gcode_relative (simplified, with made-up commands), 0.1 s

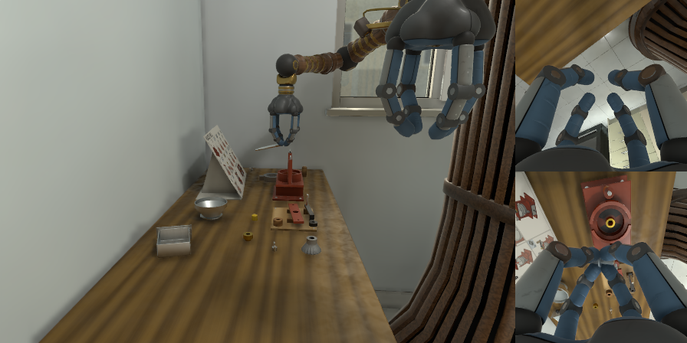R 484 -393 215, 1 0 -100, -45 89 0, 11, tips 0 -16 177, 14 -4 177, -2 14 177, -15 3 176. L 413 416 368, 0 0 -100, 0 -100 0, 36, tips 0 28 179, 27 0 179, 0 -27 179, -27 0 179. Base. Camera 703 892 420, -9 -97 -24, -100 9 0

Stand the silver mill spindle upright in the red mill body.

T1 G91 G1 X-7.0 Y-3.7 Z-13.6 A0.0 B0.1 C2.3 S0.0
T2 G91 G1 X0.0 Y0.0 Z0.0 A0.0 B0.0 C0.0 S35.3
